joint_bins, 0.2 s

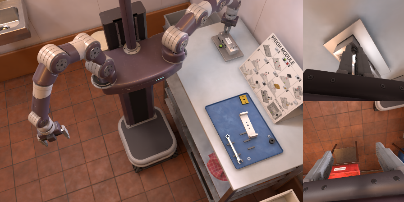R joints 60 14 38 96 0 33 -60, 237 -498 244, 0 0 -100, 0 100 0, 94. L joints 115 76 9 48 0 47 -162, -171 673 85, 0 -1 -100, 73 68 0, 12. Torso joints 888. Base. Camera 909 -224 1496, -48 15 -87, 37 93 -4

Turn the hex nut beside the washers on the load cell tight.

128 128 128 128 128 128 128 255 128 129 128 127 127 129 128 0 128 128 128 128
